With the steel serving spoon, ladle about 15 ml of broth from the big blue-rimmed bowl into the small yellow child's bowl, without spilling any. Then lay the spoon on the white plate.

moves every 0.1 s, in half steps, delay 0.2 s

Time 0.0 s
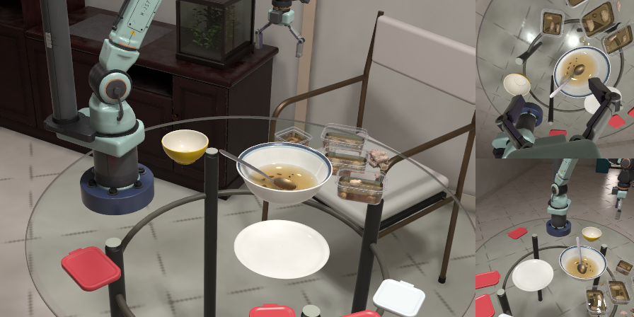C530 R526643628500600500588500452092e464583603

hold
R496502501
R492506502
R475516505500502498500
R453528510497504497492
R426546516496506493500
R402562521494508491487
R385572525494508491500
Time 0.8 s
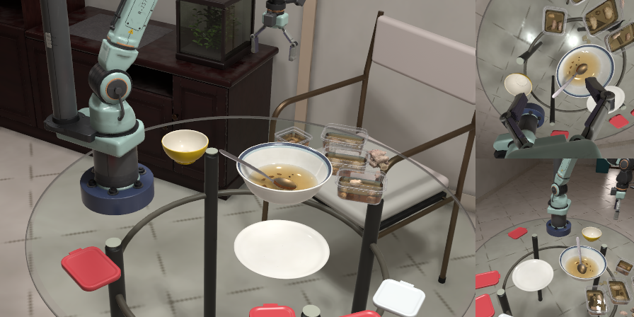C530 R520647630502600499587498451084e459581603

R374576525494508491484
R371578526494508489500
R371580526494510489485
R371580526492510490500
R371580526492510491486
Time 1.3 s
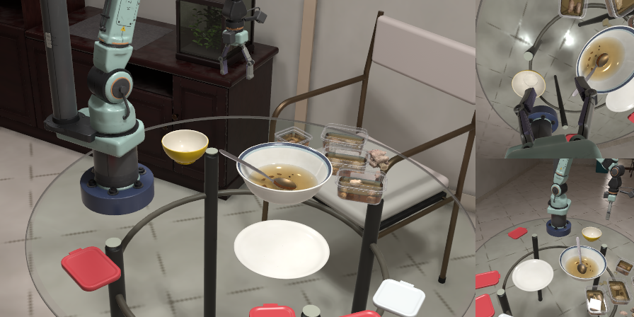C530 R496662635509600495584490446054e447577601

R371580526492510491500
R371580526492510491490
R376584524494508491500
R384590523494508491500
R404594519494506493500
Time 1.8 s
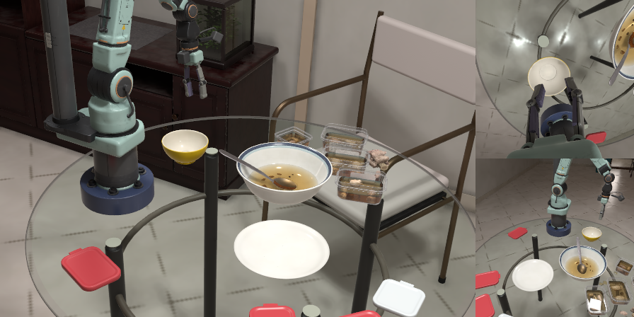C530 R471677640514598489579482441033e443577606

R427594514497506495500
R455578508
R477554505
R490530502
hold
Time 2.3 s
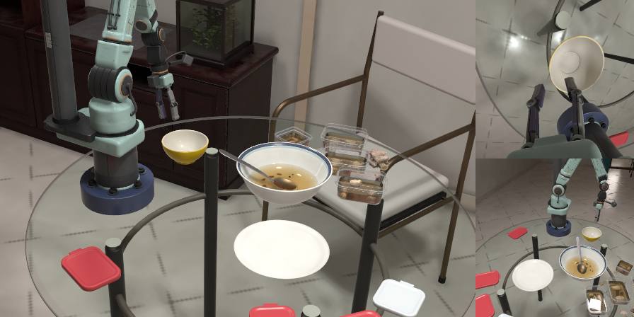C530 R458694643518597486576477439033e445584622

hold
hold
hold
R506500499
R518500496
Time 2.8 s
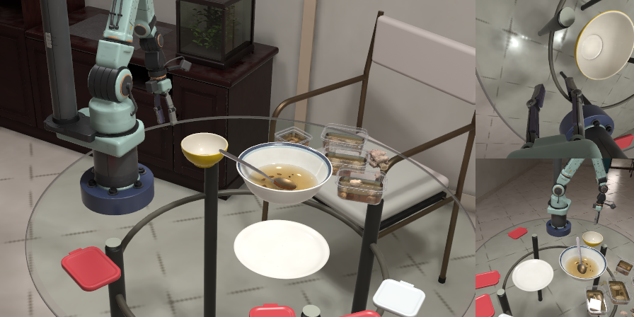C530 R457696643518597486576477439033e446585624

R541500489
R562500483
R565504480
R559508479
R542524485
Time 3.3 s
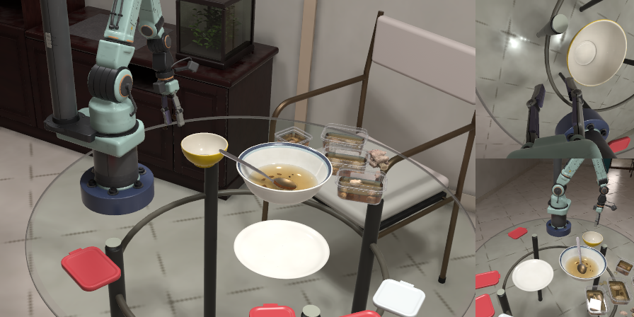C530 R465696641518597486576478439033e449585622

R526538488
R516550490
R512554491
R509544492
R505530495
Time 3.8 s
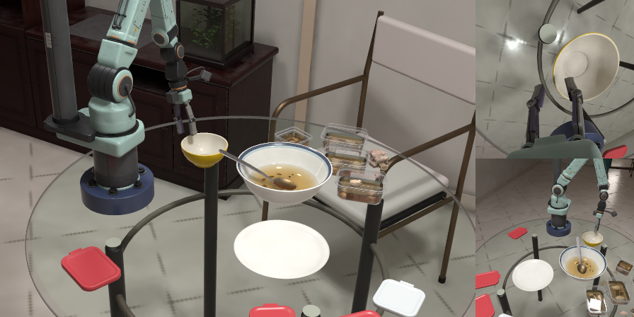C530 R471703638518597486576478439033e454589627

R503516497
hold
hold
hold
R500500500500500500467
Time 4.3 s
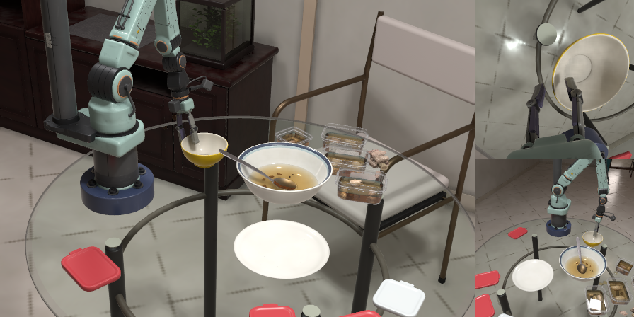C530 R472706638518597486576478439033e456592630

hold
hold
hold
hold
hold
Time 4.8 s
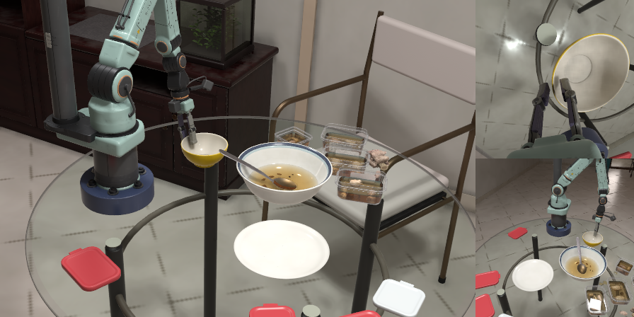C530 R472706638518597486576478439008e456592630

hold
R500498500
R500494500
R500486500
R500478500
